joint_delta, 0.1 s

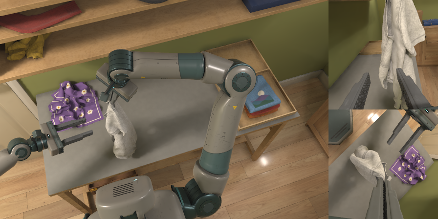R joints 143 27 -95 102 -50 84 129, 468 -35 1312, 23 20 -95, 75 58 31, 3. L joints 101 69 -96 133 129 -22 -36, 491 102 1124, 22 -92 -31, -97 -23 0, 56. Torso joints 652. Base. Camera -104 -49 2191, 47 -15 -87, -31 -95 -1

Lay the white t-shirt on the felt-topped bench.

R501500500497501502499503 L436456562431595434379497 T499 B500500500
